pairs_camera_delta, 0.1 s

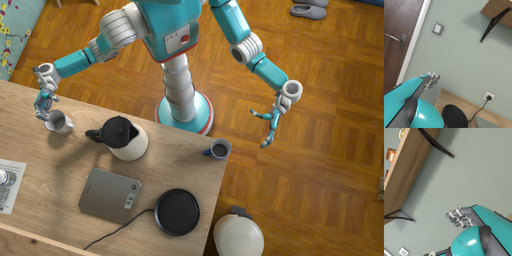R -431 -60 861, 71 43 -55, -60 79 -16, 54, tips 10 -1 82, 14 63 83, 3 63 83, -8 64 80, -18 64 70. L 188 2 867, -95 28 14, -24 -94 24, 63, tips 10 25 70, 14 -88 70, 3 -88 71, -8 -88 68, -20 -83 54. Camera 1187, -3 -24 -97

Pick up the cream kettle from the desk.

R: position x=+1 y=+5 z=+21 rotation rx=+0.1 ry=+0.0 rz=+0.0 grip=+1 thumb thumb_x=+0 thumb_y=+0 thumb_z=+0 index index_x=+0 index_y=+1 index_z=+0 middle middle_x=+0 middle_y=+0 middle_z=+0 ring ring_x=+0 ring_y=+0 ring_z=+0 little little_x=+0 little_y=+1 little_z=+0 | L: position x=+1 y=+5 z=+21 thumb thumb_x=+0 thumb_y=+0 thumb_z=+0 index index_x=+0 index_y=+0 index_z=+0 middle middle_x=+0 middle_y=+1 middle_z=-1 ring ring_x=+0 ring_y=+1 ring_z=+1 little little_x=+0 little_y=+0 little_z=+0
